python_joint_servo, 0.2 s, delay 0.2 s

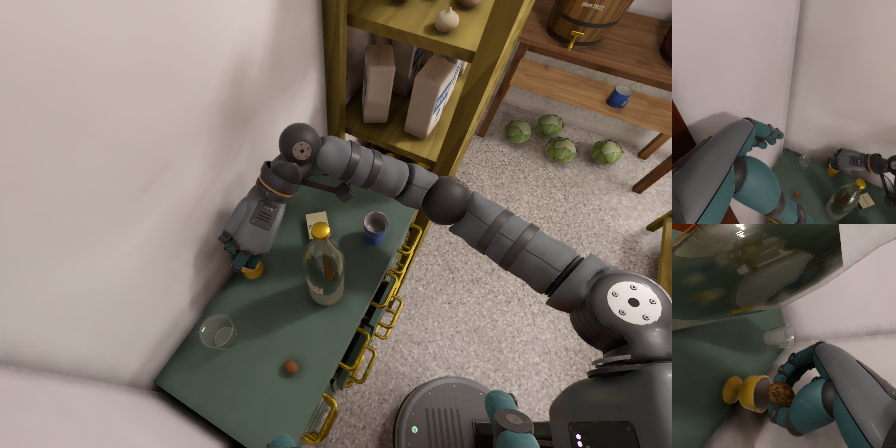R joints 76 49 -40 57 92 -80 -89, 594 -326 1094, 54 -9 -84, 18 98 0, 24, tips 16 27 124, 24 65 125, 6 67 125, -10 41 62, -22 40 56. L joints 170 16 -118 73 -42 66 -99, 393 -51 1443, 16 -63 -76, -97 -23 -2, 96, tips 15 12 123, 21 -106 124, 4 -106 125, -13 -107 122, -28 -104 102. Torso joints 759. Camera 422 -57 1654, 2 -50 -87, -100 -1 -1
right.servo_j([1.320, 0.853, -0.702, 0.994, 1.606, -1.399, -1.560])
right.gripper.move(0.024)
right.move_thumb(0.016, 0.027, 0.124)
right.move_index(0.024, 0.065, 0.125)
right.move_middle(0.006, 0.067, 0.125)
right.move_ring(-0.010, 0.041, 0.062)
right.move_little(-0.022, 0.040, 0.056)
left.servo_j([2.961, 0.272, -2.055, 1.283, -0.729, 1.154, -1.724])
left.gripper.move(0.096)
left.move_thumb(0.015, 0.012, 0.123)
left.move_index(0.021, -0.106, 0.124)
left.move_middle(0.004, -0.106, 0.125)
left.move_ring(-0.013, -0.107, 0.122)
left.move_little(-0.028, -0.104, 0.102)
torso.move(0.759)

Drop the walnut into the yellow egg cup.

right.servo_j([1.308, 0.843, -0.701, 0.974, 1.607, -1.391, -1.588])
right.gripper.move(0.010)
right.move_thumb(0.015, 0.031, 0.124)
right.move_index(0.024, 0.063, 0.125)
right.move_middle(0.006, 0.064, 0.124)
right.move_little(-0.021, 0.040, 0.056)
